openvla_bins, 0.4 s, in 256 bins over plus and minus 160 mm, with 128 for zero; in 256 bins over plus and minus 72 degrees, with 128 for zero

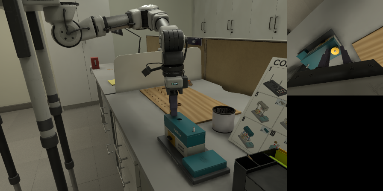R 99 48 669, 7 94 32, 3 -33 94, 33. Base. Camera 382, -7 -94 -32

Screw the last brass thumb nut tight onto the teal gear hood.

127 117 124 128 128 128 73 128 128 128
